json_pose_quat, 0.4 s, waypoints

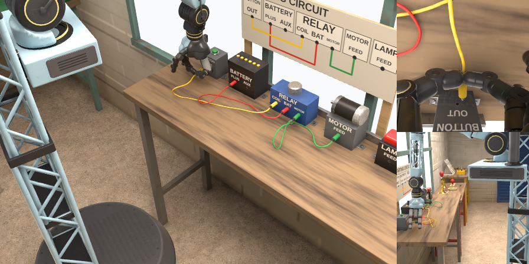R 580 106 50, -1 8 -100, -32 95 8, 0, tips 0 -12 158, 30 95 176, 0 9 160, -30 94 176. Base. Camera -112 -1285 1114, 33 68 -66, 87 -49 -7
{"arm": {"position": [0.580, 0.106, 0.050], "rotation": [0.004, -0.160, 0.986, 0.042], "gripper": 0.000, "thumb": [0.000, -0.012, 0.158], "index": [0.030, 0.095, 0.176], "middle": [0.000, 0.009, 0.160], "ring": [-0.030, 0.094, 0.176]}, "base": [0.000, 0.000, 0.000]}

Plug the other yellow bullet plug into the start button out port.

{"arm": {"position": [0.586, 0.108, 0.036], "rotation": [0.006, -0.161, 0.986, 0.044], "thumb": [0.000, 0.002, 0.148], "index": [0.030, 0.096, 0.176], "middle": [0.000, -0.014, 0.145], "ring": [-0.030, 0.095, 0.176]}}
